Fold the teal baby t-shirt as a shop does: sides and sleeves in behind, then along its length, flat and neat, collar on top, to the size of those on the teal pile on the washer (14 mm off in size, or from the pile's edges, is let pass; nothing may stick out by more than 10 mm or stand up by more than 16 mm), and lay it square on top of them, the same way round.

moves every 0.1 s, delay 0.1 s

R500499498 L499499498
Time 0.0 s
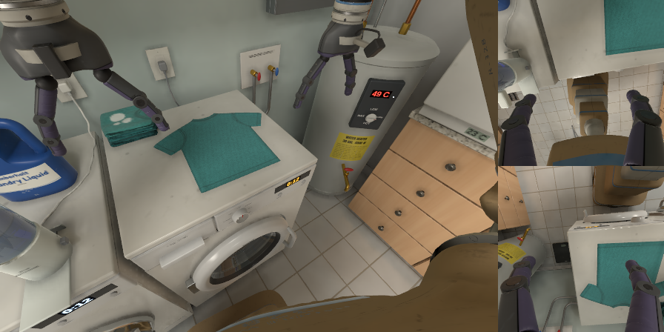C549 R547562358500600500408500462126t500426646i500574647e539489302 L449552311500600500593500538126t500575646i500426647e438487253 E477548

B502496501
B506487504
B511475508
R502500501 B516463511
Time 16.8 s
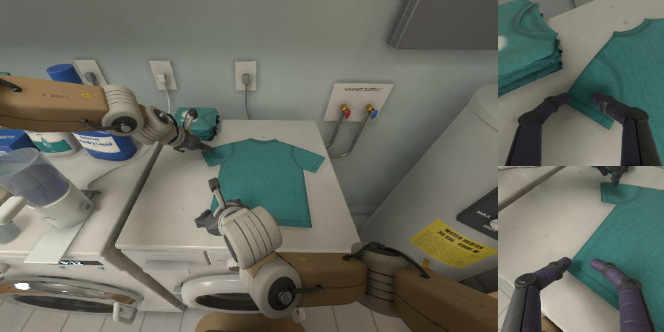C547 R481611317465570562587500549026t500478646i500521647e557595273 L467612377533576555586500449029t500523646i500477647e409530303 E503546

R502497497
hold
hold
hold
R500500499 L501500499
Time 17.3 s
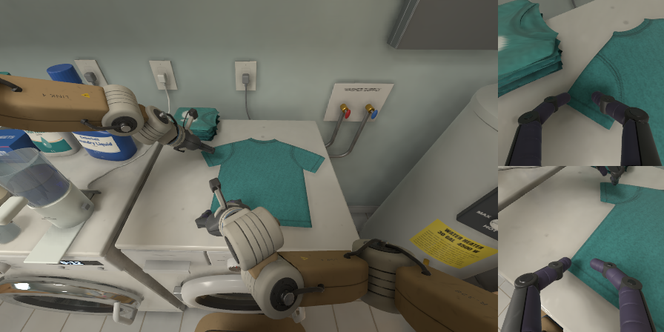C547 R482611317465570562587500549026t500478646i500521647e557594274 L467612377533576555586500449029t500523646i500477647e409530303 E503546

R500503500 L502502499499500501500
R500504500 L502504499
R501504500 L502504498
R501504499 L500504499
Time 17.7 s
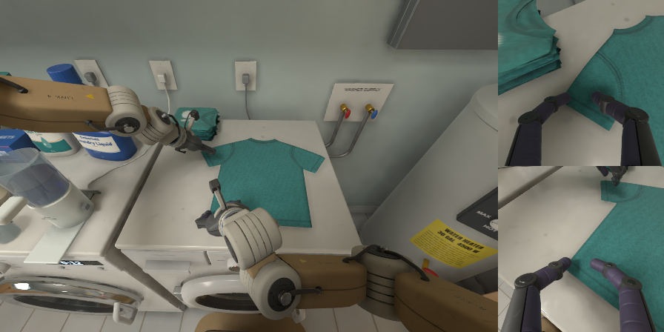C547 R481613317465570562587500549026t500478646i500521647e557596271 L467614377533577555586500449029t500523646i500477647e410531304 E503546

R501504498 L500504499
R501502498501501500500 L500503499
R501501499 L501502498
R501500499 L501502499
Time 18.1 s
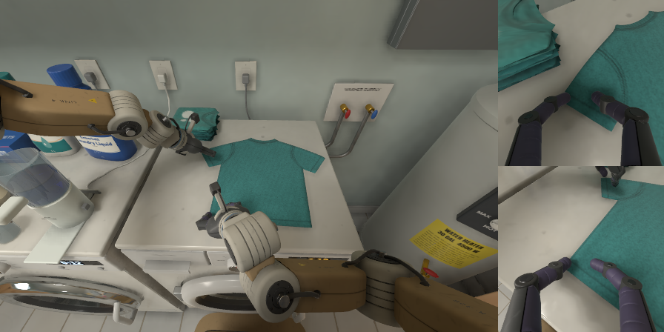C547 R481615318465569563588500548026t500478646i500521647e557597270 L467616377533577555586500449029t500523646i500477647e410532304 E503546

L501502499
L501501498
L501501498
L501501499
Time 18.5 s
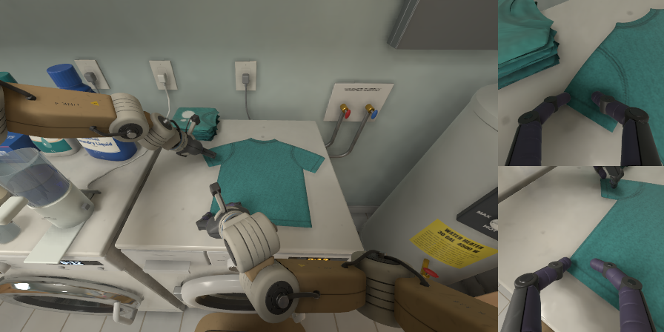C547 R481615318465569563587500548026t500478646i500521647e557597270 L467617377533577555586500449029t500523646i500477647e410533304 E503546

L501502499
L501502499
L501498499
Lt500501501
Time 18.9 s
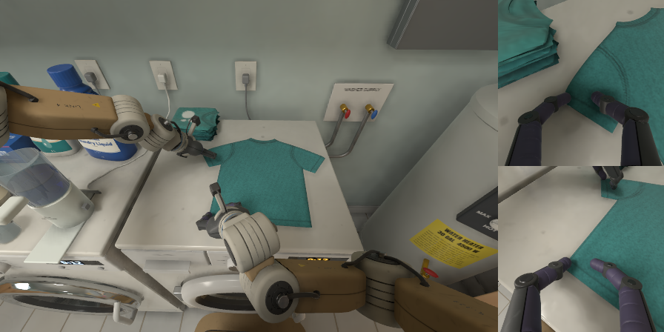C547 R481615318465569563587500548026t500478646i500521647e557597270 L467617377533577555586500449028t500523645i500478646e411533304 E503546

hold
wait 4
L500500498i500499501
L500501498
L500502498
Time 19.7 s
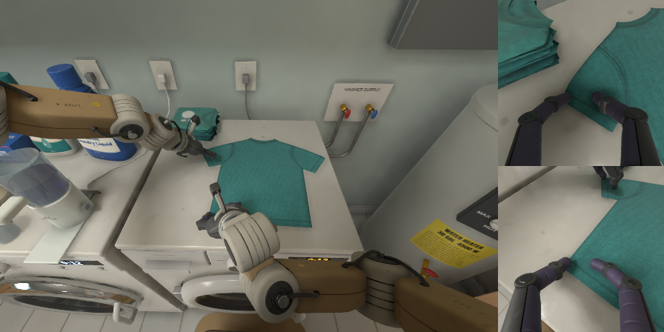C547 R481615318465569563587500548026t500478646i500521647e557597270 L467617377533577555586500449029t500523646i500477647e410533304 E503546

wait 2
Lt500499499i500501500
L501502498t500496499i500506499
L502502498t500492498i500511497
L503502497t500486495i500521492
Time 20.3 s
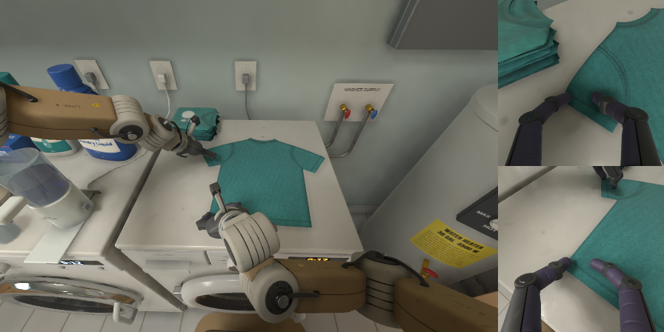C547 R481615318465570563587500548026t500478646i500521647e557597270 L467617377533577555586500449027t500522646i500479646e410533304 E503546

L503501497t500479491i500528486
L502500497t500482492i500524488
L503500497t500488496i500516493
hold
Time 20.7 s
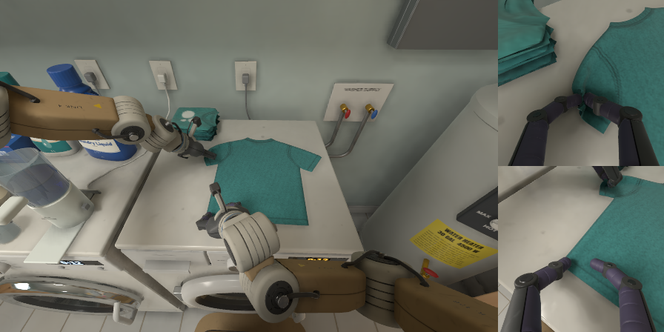C547 R481615318465570563587500548026t500478646i500521647e557597270 L468618376533577555586500449000t500510642i500494641e411533304 E503546

L504501497t500487495i500518492
Lt500484492i500523488
L504502497t500482491i500525486
L504502497t500480490i500527484
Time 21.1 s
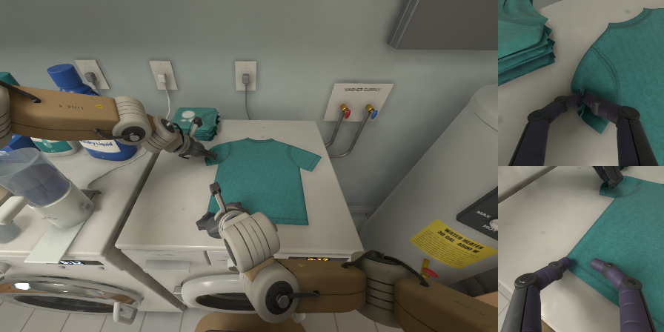C547 R481615318465569563587500548026t500478646i500521647e557597270 L468618376533577555586500449000t500510643i500494642e411534304 E503546

L504502496t500480489i500528483
Lt500480489
L503501497
hold
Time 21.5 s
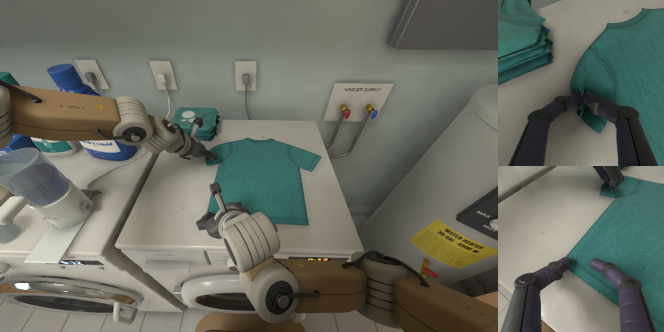C547 R481615318465570563587500548026t500478646i500521647e557597270 L469618376533577555586500449000t500509643i500493642e411533305 E503546

hold
L502502498
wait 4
Re504503498
R500499499
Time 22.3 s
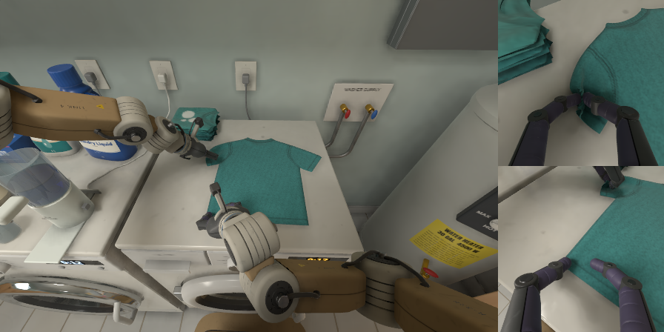C547 R481615318465569563587500548026t500478646i500521647e557597270 L469618376533577555586500449000t500509643i500493642e412534305 E503546

R498499499
R496499499
R496499499
R498501499
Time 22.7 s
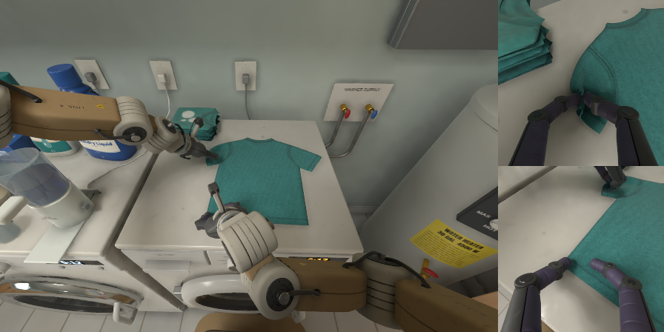C547 R480615318466570563588500548026t500478646i500521647e557598270 L469618376533577555586500449000t500509643i500493642e412533305 E503546

R500502499
R501502499e503506493
R501501499e504505494
R502501499e502504495
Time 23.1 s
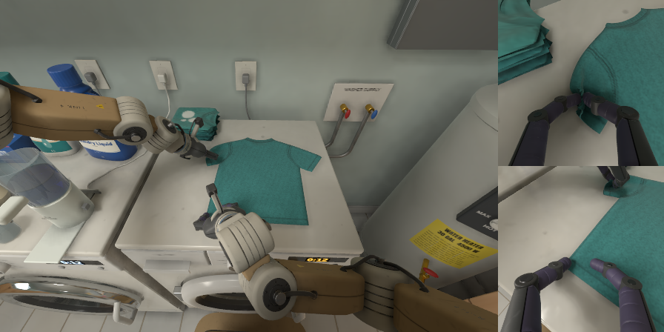C547 R480617318466570563587500548026t500478646i500521647e557599268 L469618376533577555586500449000t500509643i500493642e412534305 E503546

R501501498e500504495
R501501498e500504495
R501501499e500504495
R501501499e499504495
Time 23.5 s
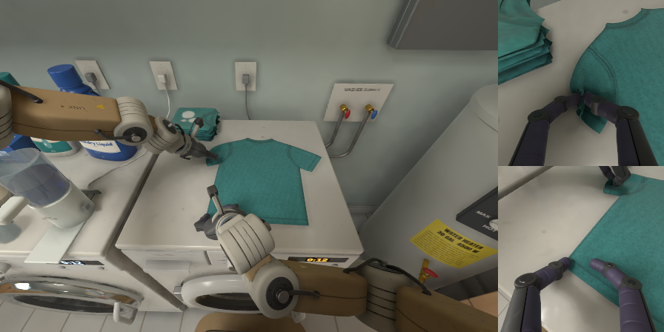C547 R480618318465569563587500549026t500478646i500521647e557600267 L469618376533577555586500449000t500509643i500493642e412534305 E503546

R501499499 L501498499500500500500
hold
hold
hold
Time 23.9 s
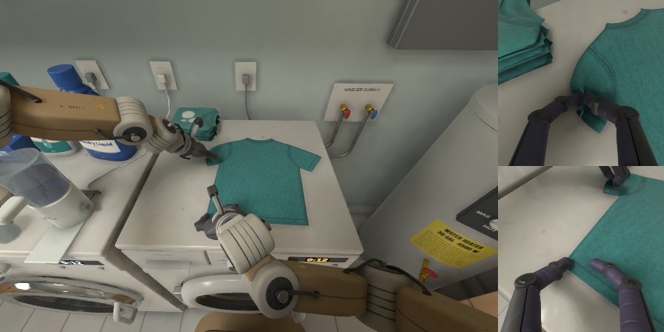C547 R480618318465569563587500548026t500478646i500521647e557600267 L469618376533577555586500449000t500509643i500494642e411534304 E503546

Ri500501500
Rt500501501
R501499498 Lt500481490i500526485
Lt500487494i500518491
R501500498 Lt500493498i500510497
hold
R501501499 Lt500492497i500511496
Rt500499499 Lt500488495i500516493
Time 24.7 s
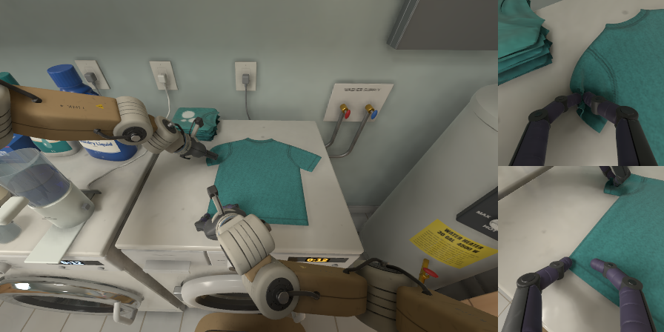C547 R480618318465569563587500548026t500479647i500521647e557600267 L469618376533577555586500449000t500510645i500493644e411533304 E503546

Rt500502499 Lt500485493i500520490
R502501499t500505499i500494499 Lt500487494i500516492
R503500499t500510497i500487496 Lt500485493i500520490
R504500500t500518493i500475490 Lt500482491i500523487
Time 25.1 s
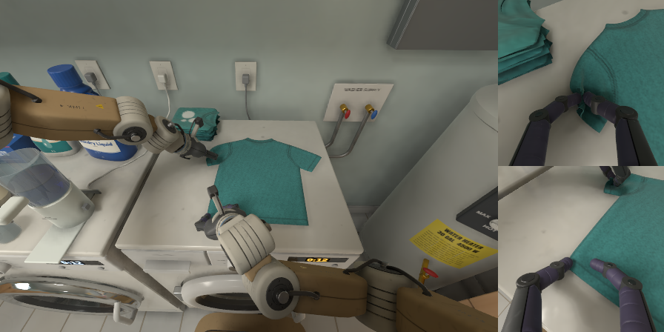C547 R480618318465569563587500548021t500482646i500519646e557600267 L469618376533577555586500449000t500510645i500494644e411533305 E503546

R504500501t500524488i500467482 Lt500480489i500527484
R504499501t500515494i500480490 Lt500477487i500530481
R504500500t500508498i500490496 Lt500476486i500531480
R504500500t500504499i500495499
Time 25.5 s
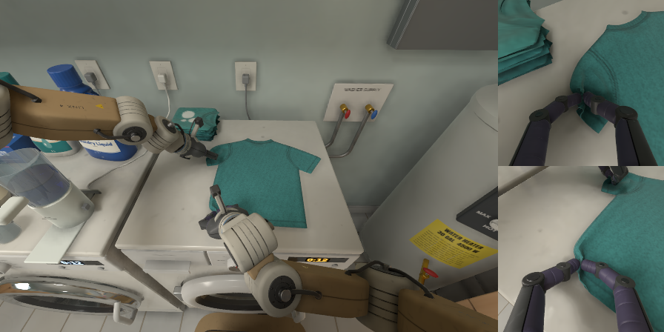C547 R481618319465569563587500548000t500491643i500507642e558600266 L469618376533577555586500449000t500509645i500494644e411533304 E503546

R504501500t500506499i500492498
R504501501t500511495i500485493
R504501501t500515493i500481490
R504501501t500518491i500477487
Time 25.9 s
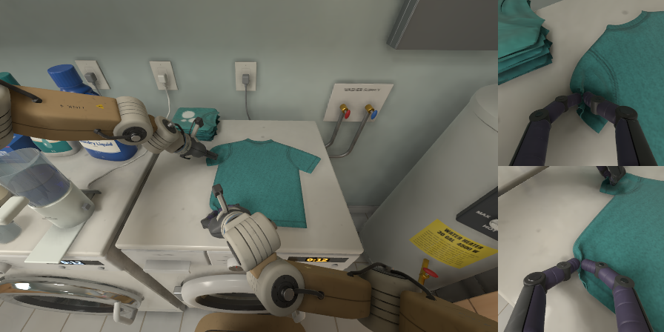C547 R482618319465569563587500549000t500491644i500507643e559601266 L469618376533577555586500449000t500509645i500494643e412533305 E503546

Rt500520489i500474484
R503501500t500522487i500470481
hold
hold
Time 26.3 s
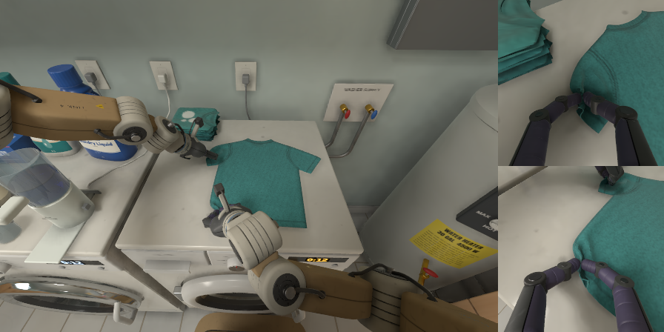C547 R483618320465569563587500549000t500491644i500507643e559601265 L470618376533577555586500449000t500509645i500494643e412534305 E503546

Rt500522488
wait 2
R502499499499500499500 L505495498
R503497498 L509490498
R503495498 L512485498t500479488i500528483
R503493498t500520489i500473484 L513483498t500484492i500521489
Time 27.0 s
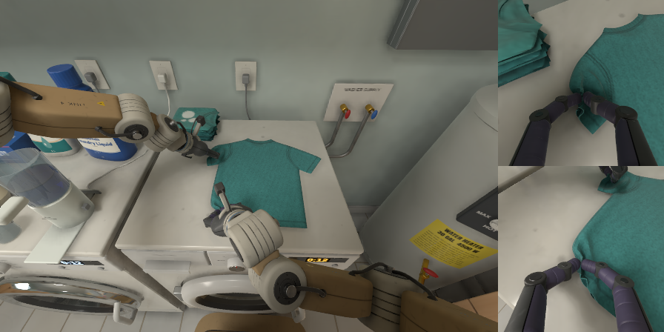C547 R483618319466570562587500549000t500492644i500507643e560601266 L472615375533577555586500449000t500509645i500494644e413532304 E503546

R503492498t500514493i500481490 L513483497t500490496i500513495
R504492498500499500500t500508497i500489496 L514483497
R504493498 L515483497
R504493498t500509496i500488495 L517482498t500489495i500514494
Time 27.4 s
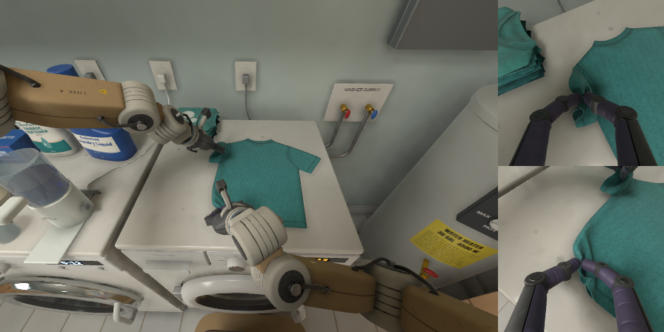C547 R484615319465570562587500549000t500491645i500508644e560600267 L477608374533577555586500449000t500510645i500494644e416528305 E503546

R505493499t500510496 L518483498
R505493499 L517484498t500488495
R505494498 L518485497
R505495498i500487494 L518486497
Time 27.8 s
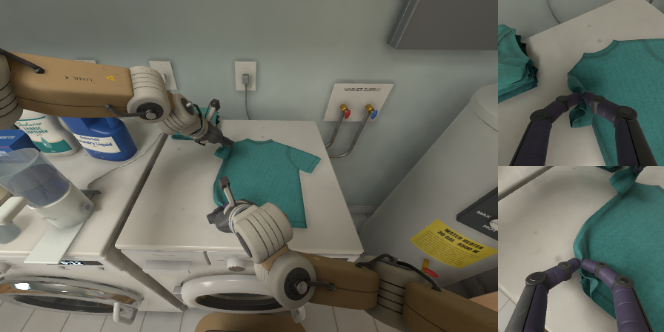C547 R486613319465570562587500549000t500492645i500508644e562599269 L484602374533577555586500449000t500510646i500494645e421524305 E503546

R505496498 L519489497
R505496498 L519491498i500515493
R505497498 L519496498
R505498498 L518501497
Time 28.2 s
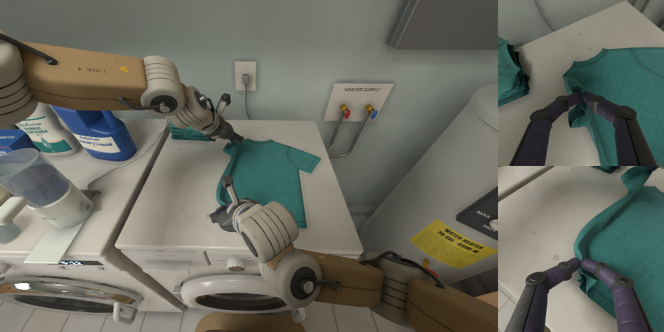C547 R488612319465570562587500549000t500492645i500508644e564599270 L492599373533577555586500449000t500510646i500494645e427523305 E503546

R504498498 L518505497
R504499498 L518507497501500500500
R504500499 L518509497
R505501498 L518510497
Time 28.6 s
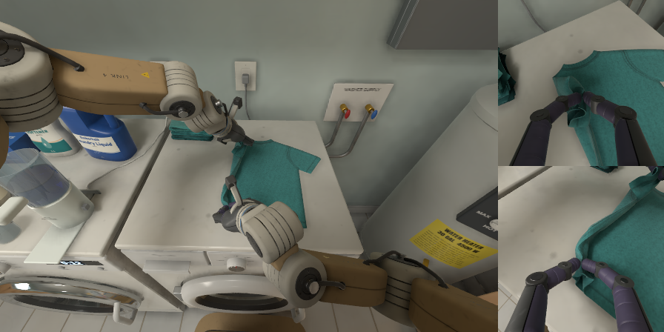C547 R489612319465570562587500549000t500492645i500508644e565599270 L499602372533577555586500449000t500510646i500494645e432525305 E503546

R505502498 L517511498
R504502498 L516512498
R503502498 L515512498
R503502498 L513512497
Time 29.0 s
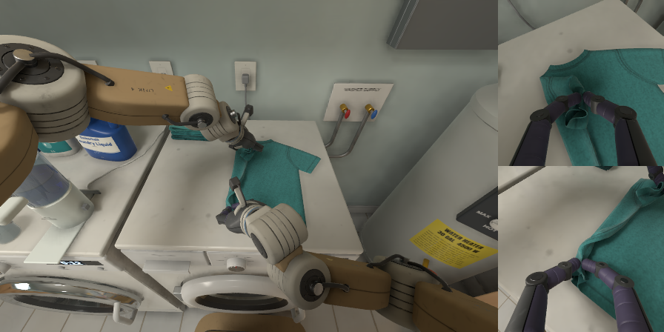C547 R491613319465570562587500549000t500492645i500508644e566600269 L505607372533577555586500449000t500510646i500494645e439529306 E503546

R503503498 L512512497
R503503498 L511512497
R503502498 L510511498
R502502498 L509509498
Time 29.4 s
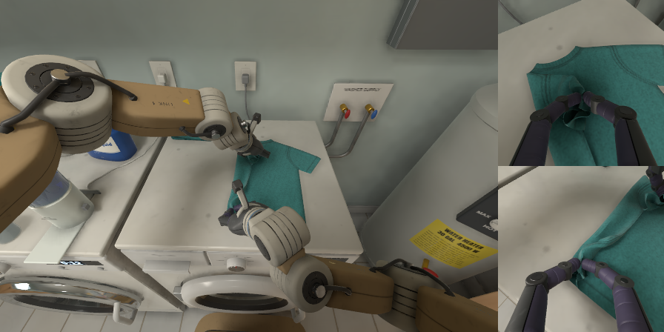C547 R492615319465570562587500549000t500492645i500508644e568601267 L511614371533577555586500449000t500510646i500494645e446535305 E503546

Ri500486494 L506504498
hold
R500498499
Rt500510495
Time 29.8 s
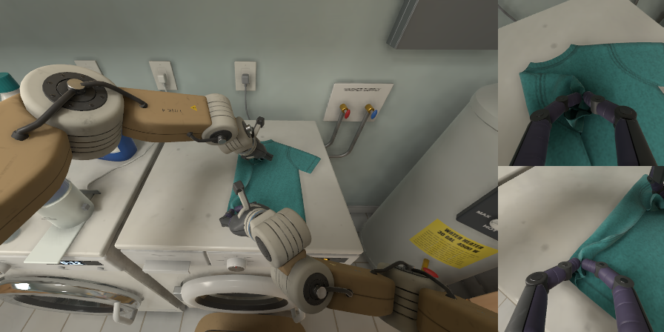C547 R493616319465570562587500549000t500492645i500508644e568602266 L512615371533576555586500449000t500510646i500494645e447536305 E503546

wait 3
R499499498 L499499499
hold
L499499499
hold
hold
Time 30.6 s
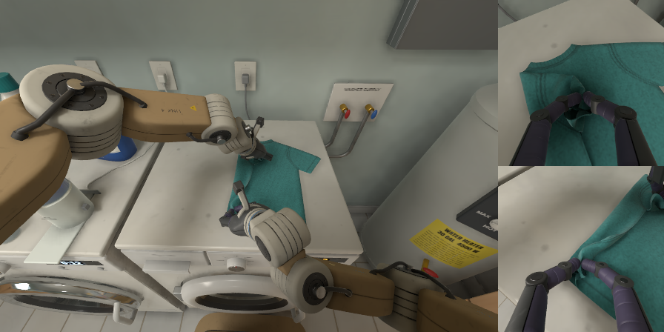C547 R492616319465570562587500549000t500492645i500508644e568602266 L512615371533576555586500449000t500510646i500494645e447536305 E503546

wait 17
R501498499t500509496i500488495 L501498498t500489495i500513494
R502498499t500508497i500490496 L502498497t500494497i500506497
R502499500t500505498i500493498 L503498497t500501500i500497501
R502499500t500497500i500502501 L503499497t500506500i500491502
R502498500t500493501i500507502 L503499497t500507500i500490502
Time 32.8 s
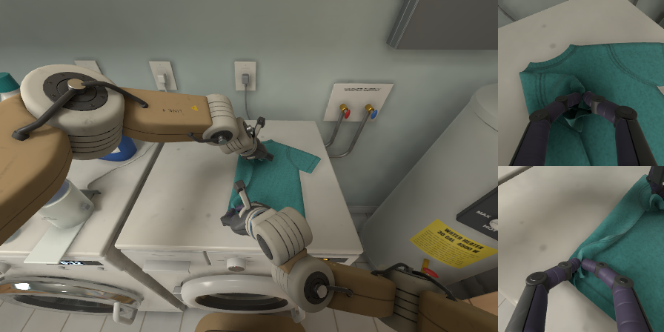C547 R493616319465570562587500549000t500491645i500508645e568602265 L513615371533576555586500449002t500511646i500492645e447536305 E503546

R503498500t500491501i500509502 L502499497t500507500i500491501
R503498500t500492501i500509501 L502498497i500494500
R503498500t500494500i500506500 L502498497t500505500i500494500
R502499500t500496500i500505500 L503498498
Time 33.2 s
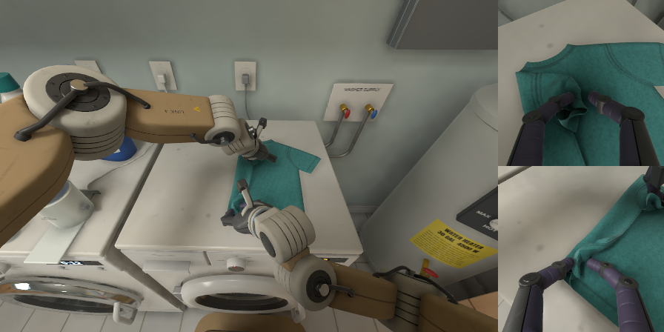C547 R495616320465570562587500549020t500481646i500518646e568603264 L514615370533576555586500449021t500519646i500481646e448536305 E503546

R502499500t500495500i500506500 L503499498t500505500i500495500
R502498500t500496500 L502499497
R503498500 L502498497
hold
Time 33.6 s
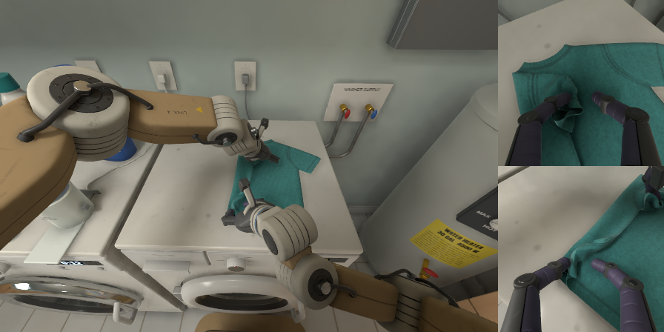C547 R496616321465570562587500549031t500476646i500523646e568604263 L516615369533576555586500449031t500524646i500477646e449536305 E503546

hold
hold
R503498498 L502500498501502500500
R506498497 L506500498501504499500
R507499496 L508500498501505499500
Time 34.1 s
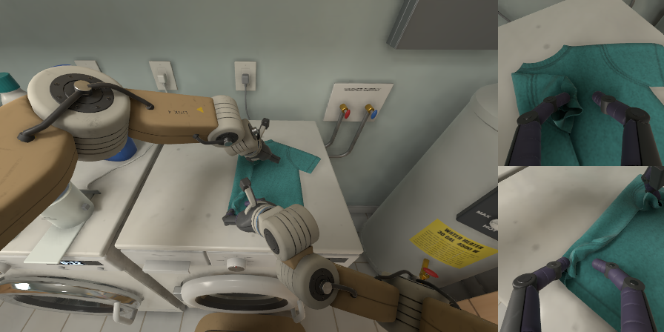C547 R497616321465570562587500549031t500476646i500524646e570604263 L516615369534576555585501447031t500524646i500476646e450537305 E503546

R507499496 L508499499502505499500
R507498497 L508499499502505498500
R508498497 L507499499502504498500
R507499496 L507499499502504498500
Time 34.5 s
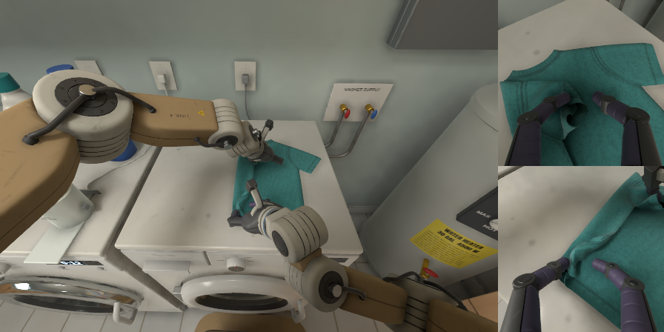C547 R499616320465570562587500549031t500476646i500524646e572604262 L520615369539574554581500442031t500524646i500476646e450538305 E503546

R507499496 L508499498502505499500
R507498496 L508499498501505499500
R508498497 L507499498501505498500
R507498497 L507499499502505498500
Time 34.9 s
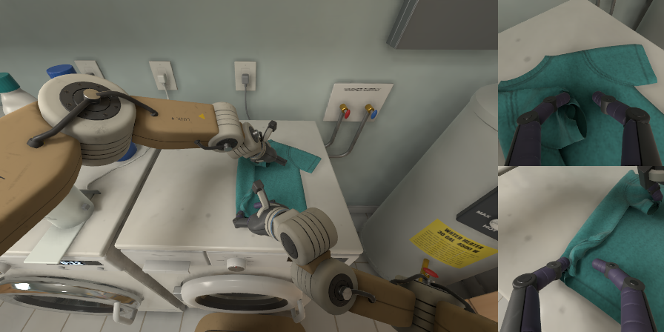C547 R503616319465570562587500549031t500476646i500524646e575605261 L523616369543573553578500437031t500524646i500476646e450539305 E503546

R507499497 L507499499502505499500
R507499496 L508498499502505499500
R507498496 L508498498502505498500
R507498497 L506499499502504498500
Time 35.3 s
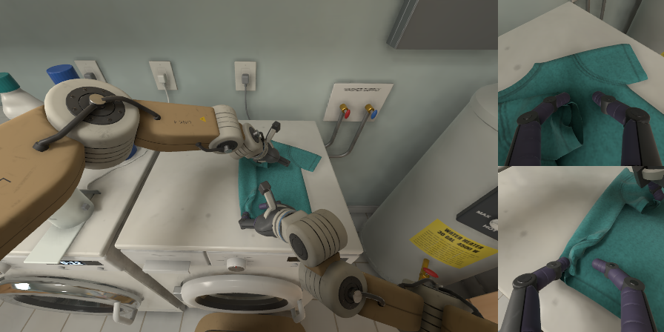C547 R506616318465570562587500549031t500476646i500524646e578605260 L527616369549570552572500431031t500524646i500476646e451541304 E503546

R507498497 L506499499501504499500
R507495496 L507495499501503499500
R506490496 L507490499
R505486497 L506485499
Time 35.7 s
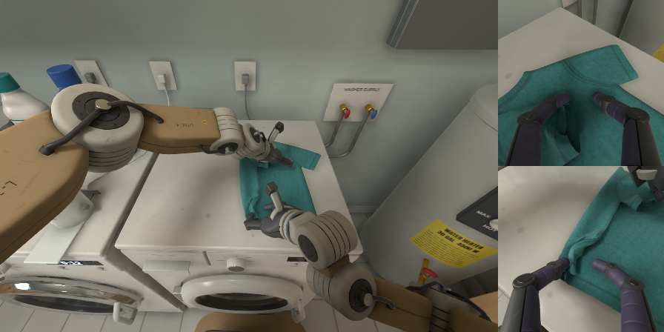C547 R509615317465570562587500549031t500476646i500524646e581605260 L530615369553568550569500427031t500524646i500476646e452541304 E503546

R504483498 L504483499
R502481498 L502482498
R500482498 L500482499
R499488498 L499488499
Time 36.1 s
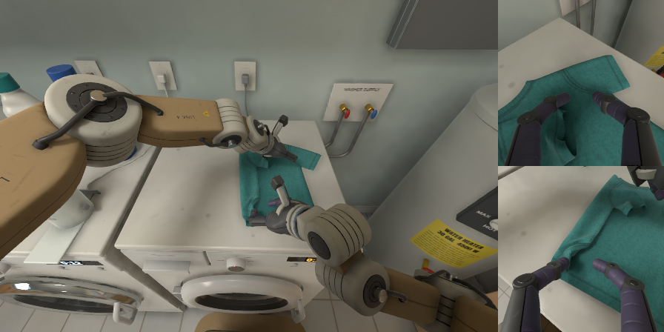C547 R511609317465570562587500549031t500476646i500524646e582601265 L532608369553568550569500427031t500524646i500476646e452537304 E503546

hold
hold
hold
hold
R510495499500502500500t500501500i500499500 L490493499500499500500
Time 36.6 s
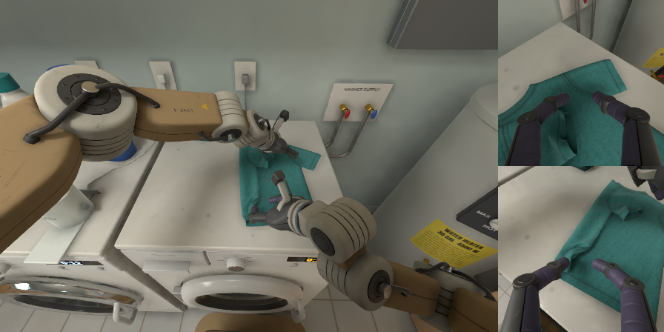C547 R511607317465570562587500549031t500476646i500524646e582601266 L532607369553568550569500427031t500524646i500476646e452536304 E503546

R520492499499503500500 L480488500500498500500t500496499i500506498
R526491500499503499500t500504499i500494499 L474486500499498500500t500498500i500502500
R525492501499503499500t500501500i500499500 L475487498499498501500t500495499i500508498
R524493503499503499500t500504499i500495499e511497499 L477488497499498501500t500499501i500500501
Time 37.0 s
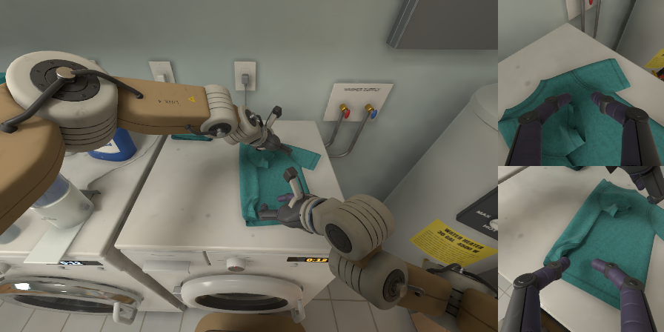C547 R518605317467571562588500547028t500477646i500522646e586600265 L525603369552568551570500429026t500522645i500479645e446532305 E503546

R523493504499503499500t500499500i500500501 L478489496500498500500t500495499i500507498
R523493506499503499500t500503499i500495499 L479491495500498500500t500500501i500499502
R522494506499503499500t500499500i500501500 L480493494499498500500t500496499i500506499
R521494507499503499500t500503500i500495499 L481493493499498501500t500501501i500498501
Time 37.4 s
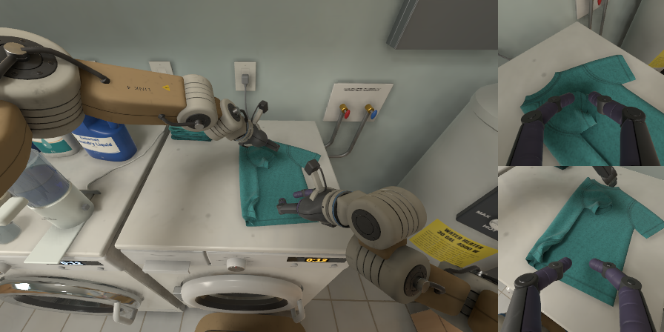C547 R530602320470572562590501543022t500480645i500518646e592599264 L515599368550569553573500431019t500519645i500483646e435526306 E503546

R520494508499504499500t500498501i500501501 L483496491499498501500t500496499i500506498
R521495510499505499500t500502500i500496499 L484497488499498501500t500501501i500498501
R521495512499505499500t500499500i500501500 L484498485499498501500t500497499i500505499
R521495514499505499500t500501501i500502501 L483498480499497501500t500501500i500498501
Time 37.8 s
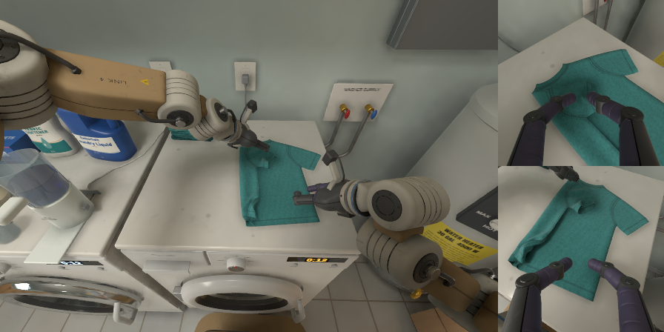C547 R539600324474574563593501538019t500480646i500516646e593598264 L508598364547570553575500434015t500517646i500485645e429523305 E503546

R521495516499506499500t500499501i500502501 L483499475499497501500t500495498i500506498
R521495517499506499500t500501500 L483499472499498501500t500499501i500499501
R521496519499506499500 L484499469498498501500t500496499i500507498
R519496520499506499500 L485499468498497501500t500500502i500499502
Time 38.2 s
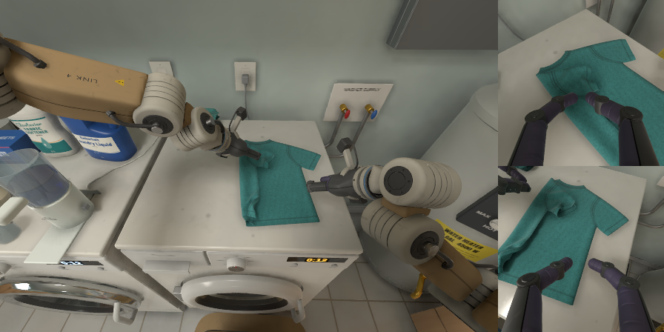C547 R548599331479575563595501531021t500480646i500518647e593597266 L501598354545571554577500436010t500514645i500488645e422519303 E503546

R516497521499506499500t500501500i500499500e496494511 L487499468499497501500t500496499i500506498e495489495
R512497520499506499500i500500501 L490498471499497501500t500499501i500498502
R509497520499506499500i500501500 L492499474498497501500t500495498i500507497
R506498520i500501500 L495500477t500501501i500498501
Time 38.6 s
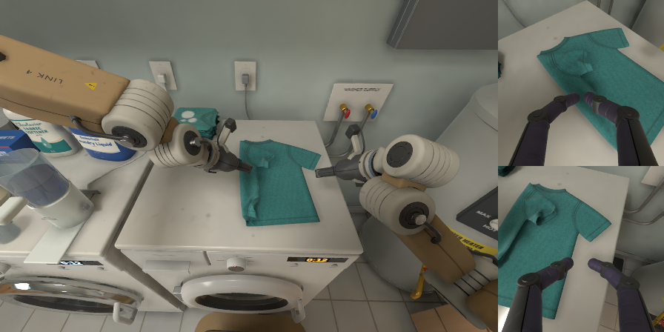C547 R555598340485576563597501523020t500481646i500518647e591594271 L496598342542572555580500440004t500511645i500490646e420515302 E503546

R504499519i500500499 L497500479499499501500i500499501
R503499519 L499501480499499502500t500502501i500496502
R503500519 L500503480i500499501
R502501518 L501504481499499501500i500499500
